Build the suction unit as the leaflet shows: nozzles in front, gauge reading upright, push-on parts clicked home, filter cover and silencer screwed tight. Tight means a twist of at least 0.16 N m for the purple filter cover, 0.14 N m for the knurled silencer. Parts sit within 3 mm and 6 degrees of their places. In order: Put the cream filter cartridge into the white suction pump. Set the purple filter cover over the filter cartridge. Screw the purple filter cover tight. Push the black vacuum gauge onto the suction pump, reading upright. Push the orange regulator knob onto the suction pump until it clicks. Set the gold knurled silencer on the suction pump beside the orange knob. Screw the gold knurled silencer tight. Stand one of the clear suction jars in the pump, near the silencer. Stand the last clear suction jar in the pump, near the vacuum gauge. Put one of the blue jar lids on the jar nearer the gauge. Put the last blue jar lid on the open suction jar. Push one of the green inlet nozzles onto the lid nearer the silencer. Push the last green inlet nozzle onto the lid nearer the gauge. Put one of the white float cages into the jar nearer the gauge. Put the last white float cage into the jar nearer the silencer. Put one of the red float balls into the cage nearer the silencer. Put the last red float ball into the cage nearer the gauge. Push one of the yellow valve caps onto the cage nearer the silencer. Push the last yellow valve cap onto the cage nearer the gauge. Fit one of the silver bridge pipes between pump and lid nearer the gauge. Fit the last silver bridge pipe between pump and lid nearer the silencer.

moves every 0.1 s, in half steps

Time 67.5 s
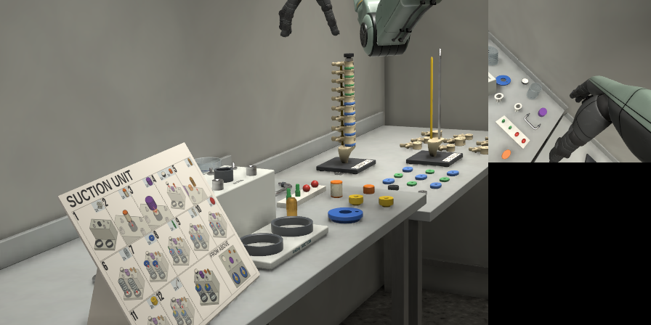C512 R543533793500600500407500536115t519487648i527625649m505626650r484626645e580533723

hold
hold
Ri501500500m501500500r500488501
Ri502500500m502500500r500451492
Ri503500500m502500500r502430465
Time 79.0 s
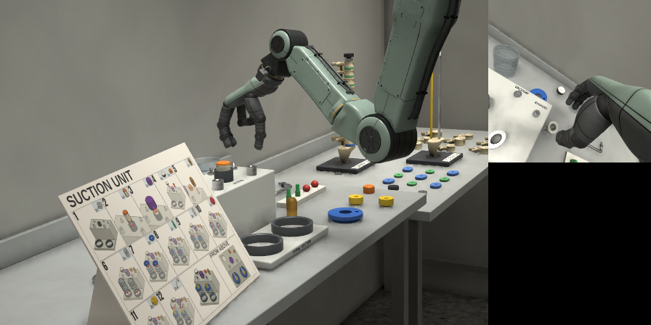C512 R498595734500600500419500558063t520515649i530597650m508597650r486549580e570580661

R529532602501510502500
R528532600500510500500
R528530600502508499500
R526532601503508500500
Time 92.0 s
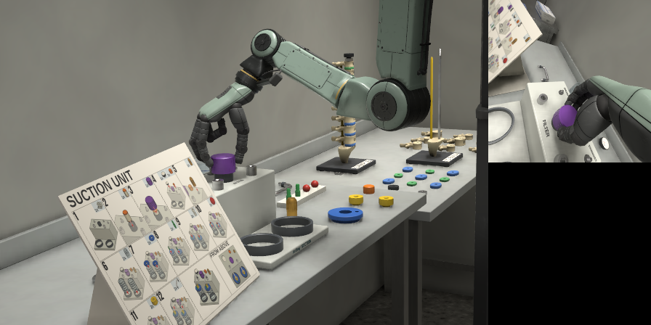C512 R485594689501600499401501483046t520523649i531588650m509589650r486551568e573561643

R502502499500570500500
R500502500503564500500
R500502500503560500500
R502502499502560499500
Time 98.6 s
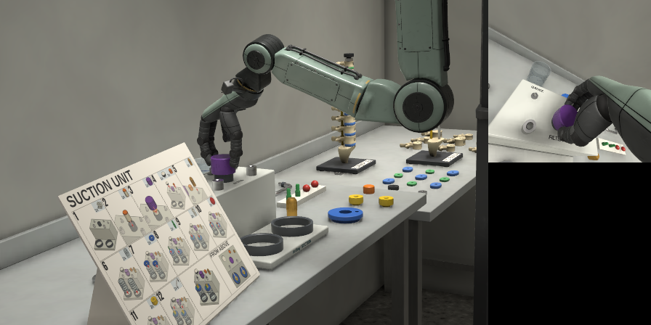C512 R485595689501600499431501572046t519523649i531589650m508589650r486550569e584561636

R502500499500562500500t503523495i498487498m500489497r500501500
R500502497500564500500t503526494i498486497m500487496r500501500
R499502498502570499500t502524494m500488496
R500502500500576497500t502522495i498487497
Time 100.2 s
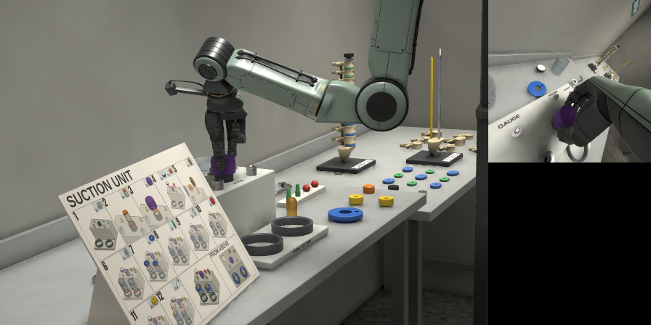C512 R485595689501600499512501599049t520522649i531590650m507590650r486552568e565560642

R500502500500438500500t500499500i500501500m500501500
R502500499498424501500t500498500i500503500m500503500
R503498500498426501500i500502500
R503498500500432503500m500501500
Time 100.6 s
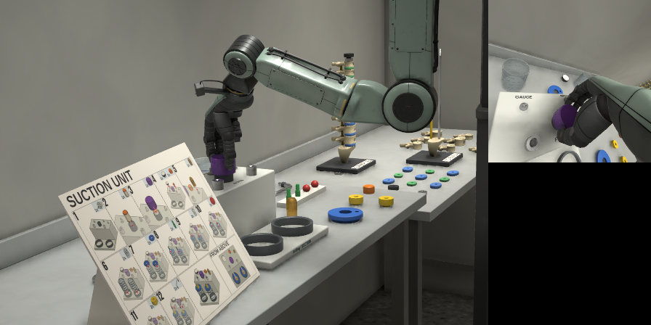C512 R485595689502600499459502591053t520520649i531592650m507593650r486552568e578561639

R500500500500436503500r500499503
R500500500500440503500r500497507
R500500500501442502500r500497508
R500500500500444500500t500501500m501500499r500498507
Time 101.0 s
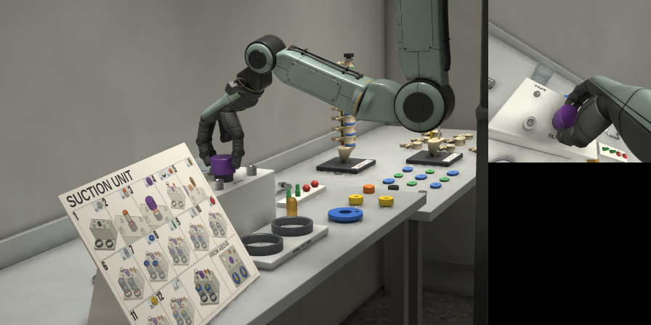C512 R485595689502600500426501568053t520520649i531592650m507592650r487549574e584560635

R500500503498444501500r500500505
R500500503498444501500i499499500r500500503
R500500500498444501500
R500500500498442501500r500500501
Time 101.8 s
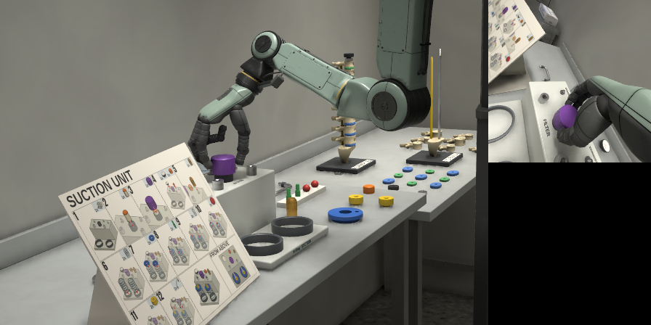C512 R485595689501600500404500473052t520521649i530591650m508592649r487549579e573561643

R498500501499418498500
R500500500499412498500
R500500500499426498500
R500500500499460498500
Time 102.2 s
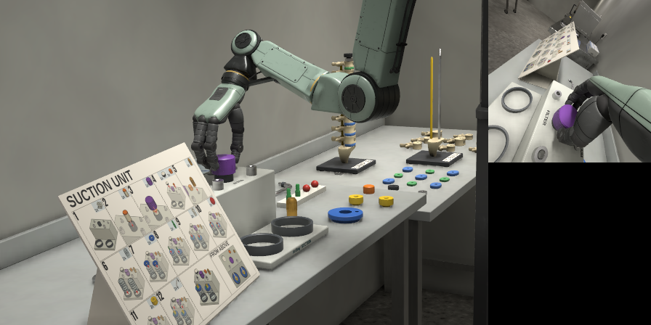C512 R485595689500600500433500425052t520521649i530591650m508592649r487549579e561558655

hold
hold
hold
hold
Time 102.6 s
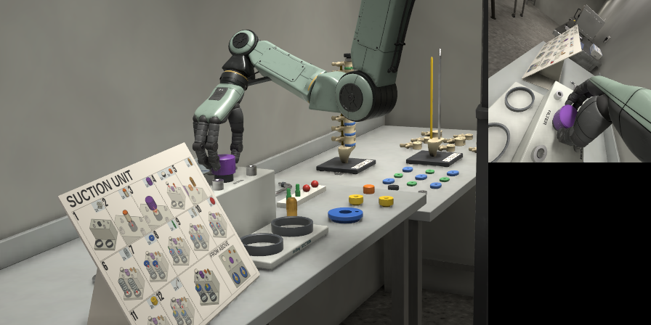C512 R485595689501600500435500424052t520521649i530591650m508592649r487549579e559558657

R498500501500504500500t500503500i500496499m500497500
R498500501500512500500t500505500i500495499m500496500
R502500499502544499500i500499500m500496500
R502500499502578499500t500502500i500499500m500499500
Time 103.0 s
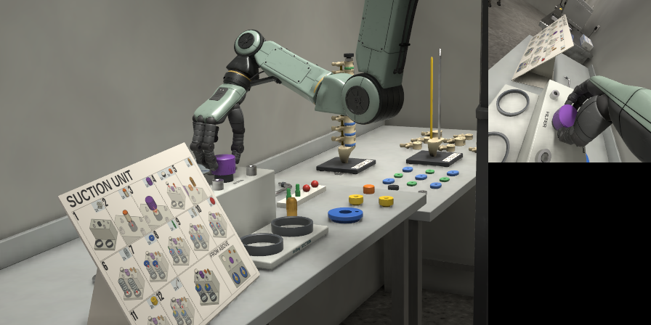C512 R485595689502600500418501442048t519522649i531590650m508589650r487549579e562559653

R502500499500586500500t502523495i499488498m499491497r500500498
R502500499501582502500t505542486i498478495m499481494r500500496
R502500499503578500500t507550481i497473493m499476492
R499500498503572500500t506546483i497475493m499479492r500500497
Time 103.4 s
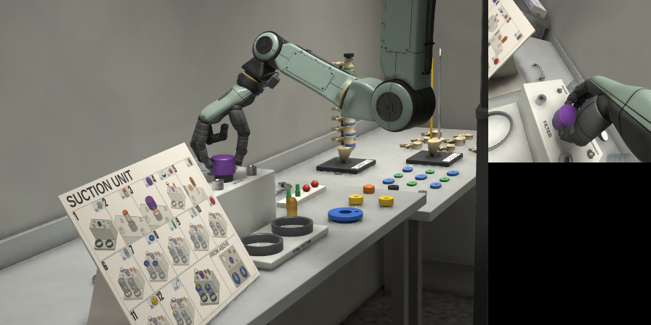C512 R485595689502600499400502500044t519525648i531589650m508588649r487549576e575561641

R499500498503564500500t505543485i497476494m500479493r500500497
R500500500503560500500t505538488i498480496m500483495r500500497
R500500500501560502500t504531491i498483496m500486496r500501497
R500500500501558502500t503523495i498487498m500489498r500501497
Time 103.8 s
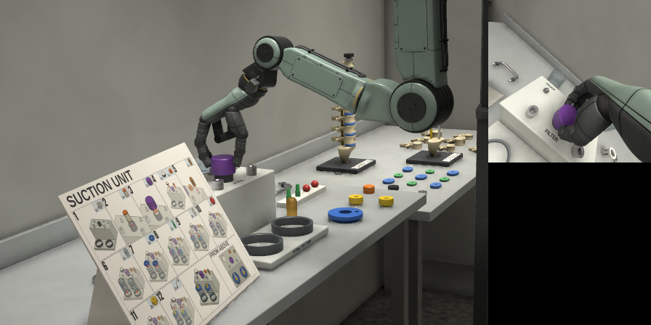C512 R485595689501600499411501545044t520525649i532589650m508588649r487549572e583561635

R499500498502556499500t502516497i498491498m500493498r500501497
R499500498502556499500t501510498i498494499m500496499r500501497
R500500500500558500500t501508499i499495499m500497499r500501497
R502500499500560500500t502511498i499493499m500496499r500501498
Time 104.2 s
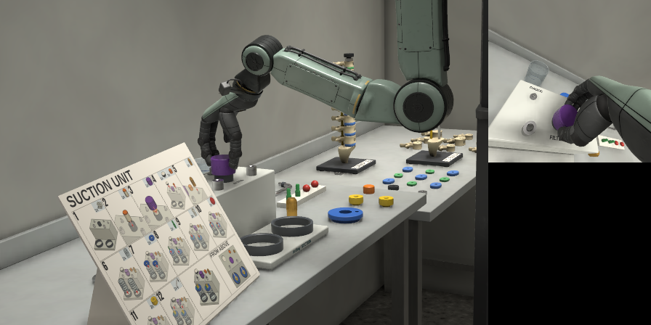C512 R485595689501600499439501579046t520524649i531590650m508588650r486551568e584560636

R500500500502560499500t502519496i499488498m500492498r500501500
R500500500502562499500t503529493i498483497m500486496
R499500498500570500500t503534491i498481496m500485495
R500500500499576498500r500500499
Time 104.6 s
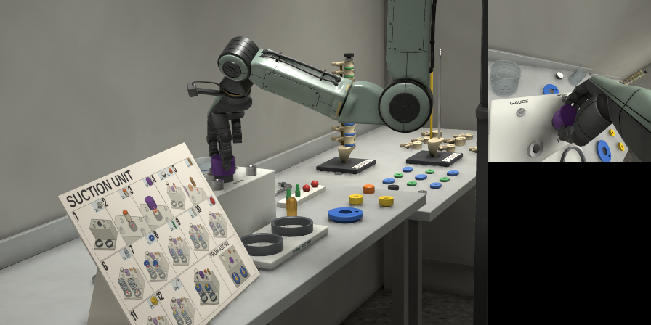C512 R485595689500600500486501599044t520525649i532589650m508587649r486551568e576561639

R500500500500574497500t503530492i497483496m500486496
R499500498500560497500t503528493i497484497m500488497
R500500500500540497500t502525494i498485497m500489497
R500500500500520500500t502523495i498486497m500489497
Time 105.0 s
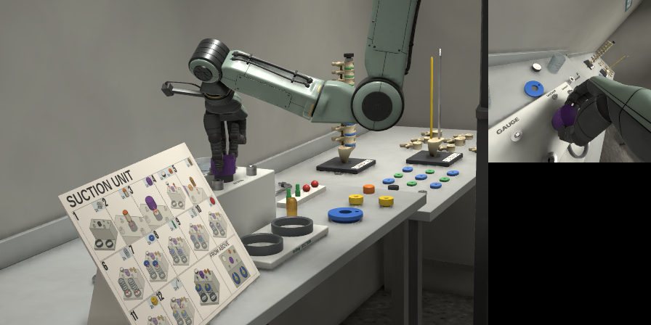C512 R485595689501600500525500597045t520525649i531589650m508588650r486551567e563560642

Rt502522495i498487497m500490497
Rt502520496m500491498
Ri498488498
R500500500499498498500t501512498i499493499m500495499
R500500500500496500500t500502500i500499500m500499500
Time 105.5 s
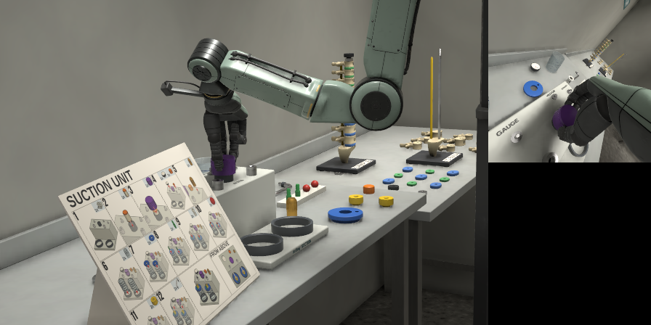C512 R485595689501600499526500597045t520524649i531589650m508588650r486551567e562560642

R500500500500490500500t500499500i500501500m500501500
R502500499500478500500
R500500500500462500500i500501500m500501500
R500500500500440500500t500499500
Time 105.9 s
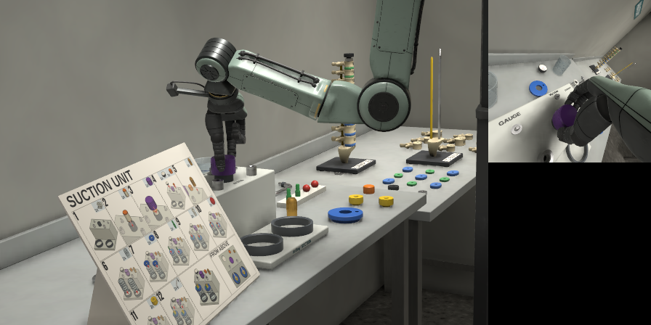C512 R485595689501600499513500599049t520522649i531591650m508589650r486551567e567560641

R500500500498424501500t500498500i500502500m500503500
R503500500498426501500t499497500i500501500
R503500500500432503500
R500500500500436503500m500500499r500499504
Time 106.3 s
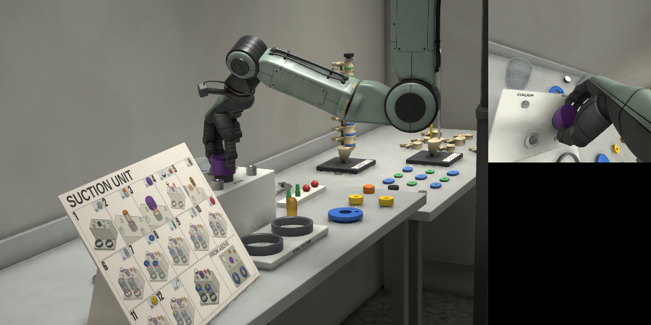C512 R485595689502600499455502589054t520520649i531592650m507592650r486551567e580561638

R500500500500440503500t500500499r500498505
R500500500500442503500t500501500r500498507
R501500502498442501500m501500500r500499506
R500500503498444501500i499499500r500499506
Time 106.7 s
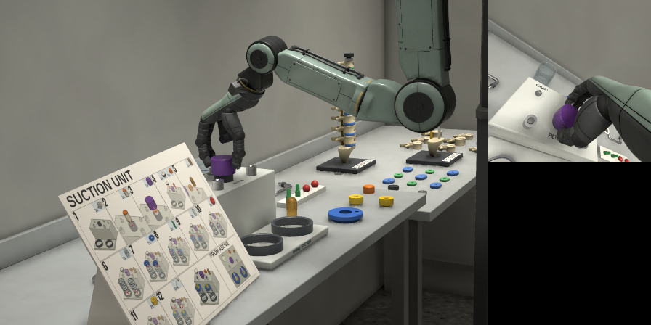C512 R485595689501600499420502560053t519520649i531592650m508592649r487549575e584560635

R498500501500444500500
R500500500500444500500
R500500500498442501500r500500501
R500500500498438501500r500500501
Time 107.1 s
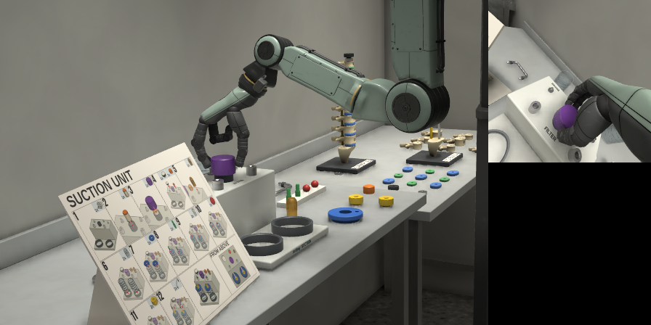C512 R485595689501600500402501520052t519520649i530591650m508592649r487548579e580561636

R500500503500436500500
R500500503499432498500
R500500500499424498500
R500500500497418500500
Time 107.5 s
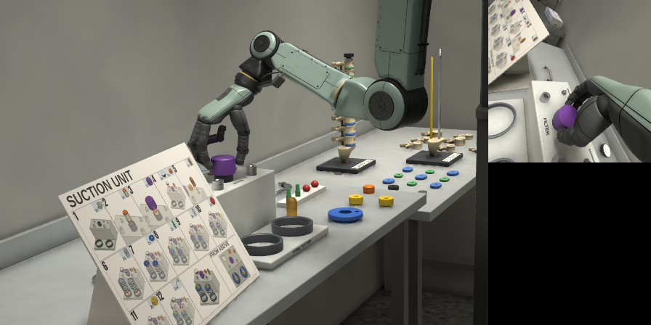C512 R485595689501600500405501467052t519520649i530591650m508592649r487548579e571561645

R498502501497412500500
R498500501499422498500
R500498500499458498500
hold
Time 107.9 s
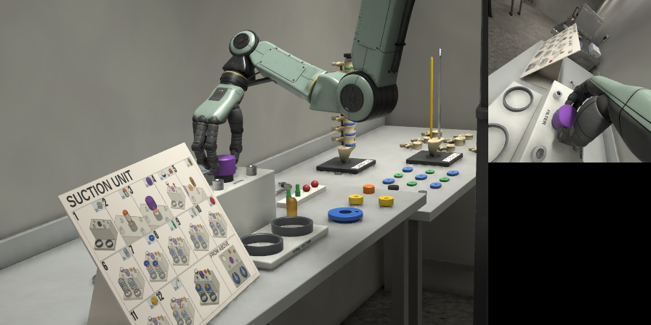C512 R485595689500600500434500425052t519520649i530591650m508592649r487548579e560558656

R502500499
hold
Rt500503500i500497500m500498501
R498502501499502498500t500505500i500495500m500496501
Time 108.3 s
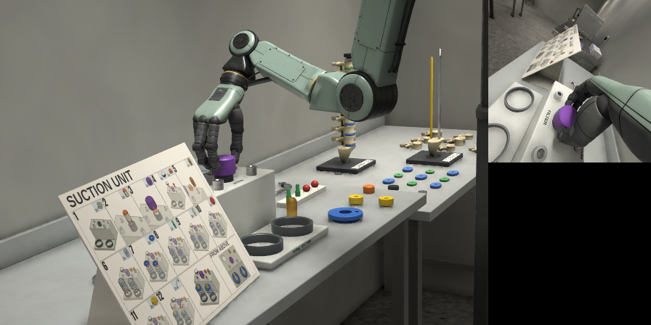C512 R485595689501600499434500425051t520521649i530591650m508592650r487548579e560558656

R500500500502520499500t500505500m500495500
R502500499502556499500t500506499i500497499m500498499
R502500499502582499500t502526494i499487497m499489496r500500498
R502500499501586502500t504542486i498479494m499482493r500500496
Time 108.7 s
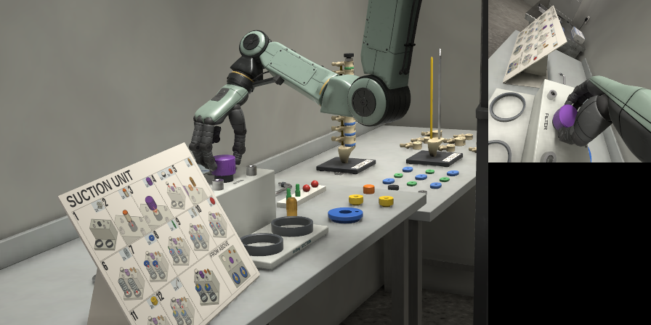C512 R485595689502600499411502454046t519524649i531589650m508589650r487548579e567560649

R502500499501580502500t505544485i498477494m499480493
R500498500503576500500t506541487r500500496
R499498498503568500500t506538488i497479495m499482494r500500497
R500498497503562500500t505533490i497482496m500485495r500500497
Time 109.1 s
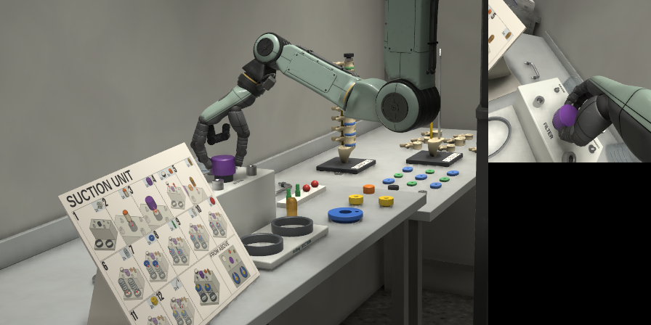C512 R485595689502600499401502510044t518525649i531588650m508588649r487548574e578561638

R500498500503560500500t505526493i498486497m500488497r500501497
R500498500501558502500t504519496i499489498m500492498r500501497
R502498499501558502500t503516497i499490499m500493499r500501497
R499500498502556499500t502514498i499491499m500494499r500501497
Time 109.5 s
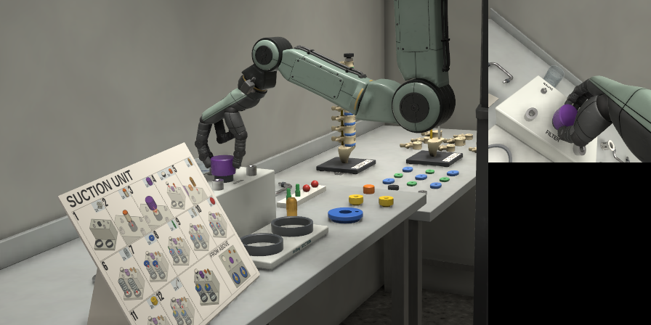C512 R485595689501600499415501553045t520524649i531589650m508588650r487549570e584560635

R499500498502556499500r500501498
R500500497502558499500t502517497i498490498m500493498r500502498
R500500497502560499500t502518497
R500500500500562500500i498489498
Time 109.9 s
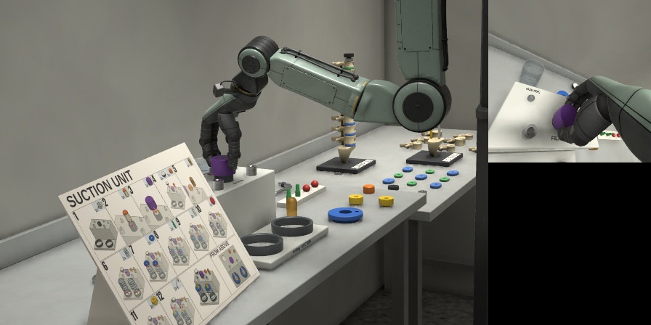C512 R485595689501600500446501584046t519524649i531589650m508588650r487552567e583561637

R500500500500564500500t503520496i499488498m500492498
R499500498500572497500t503521496
R499500498500578497500
R499500498499570498500t502520496
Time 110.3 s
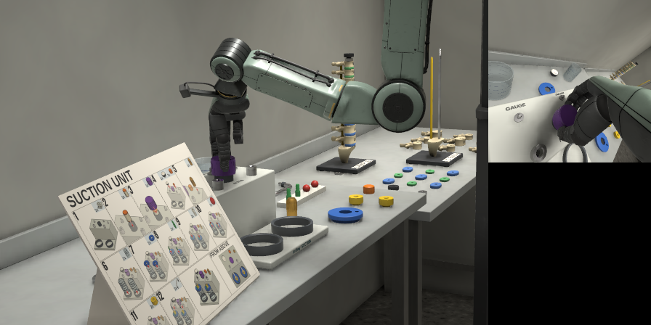C512 R485595689501600500498500600045t520524649i531589650m508588650r487552567e571561640

R500500500499554498500
R500500500500534497500
R500500500500514497500t503519496
hold
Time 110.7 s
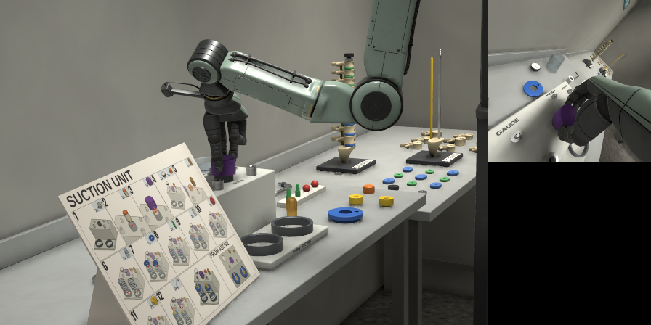C512 R485596689501600500526500597045t519524649i531589650m508588650r487552567e562560642

hold
R500500500500498500500t502513498i499492499m500495499
R500500500500492500500t500504500i500498500m500499500
R500500500500480500500t499500500i500501500m500501500
